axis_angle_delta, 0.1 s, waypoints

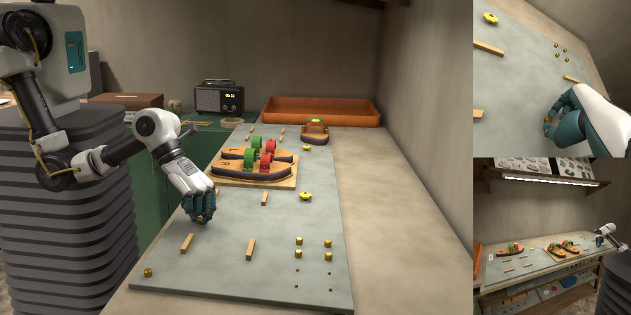R 499 -292 25, 0 0 -100, 91 -42 0, 2, tips 15 35 122, 16 60 123, 7 44 72, -10 40 64, -21 39 58. Base. Camera 721 -1027 429, -17 93 -33, 98 18 -1

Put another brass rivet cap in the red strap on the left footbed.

position: 0.0 0.1 0.1; rotation: 0.14 0.20 -0.97 0.8; gripper: 0.0; thumb: 0.0 0.3 0.0; index: 0.0 -0.3 0.0; middle: 0.0 0.0 -0.3; ring: 0.0 0.0 -0.3; little: 0.1 0.0 -0.3
base: 0.0 0.0 0.0
